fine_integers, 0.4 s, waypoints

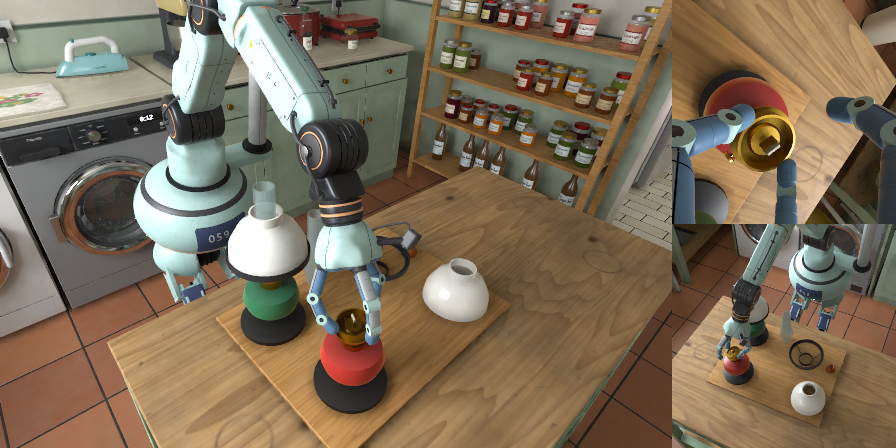R 641 -65 167, 43 -13 -89, 16 -96 21, 62, tips 0 -35 146, 40 23 147, -30 20 147. Base. Camera 931 -365 633, -62 53 -58, 63 77 4
64129,-6495,16722,28825,2994,6382,6187,0,-3470,14644,3981,2287,14681,-2993,2035,14702,0,0,0

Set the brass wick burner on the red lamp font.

64023,-6499,16568,28780,2885,6385,4898,0,-2864,14556,3982,2307,14683,-2737,618,14431,-17,27,2
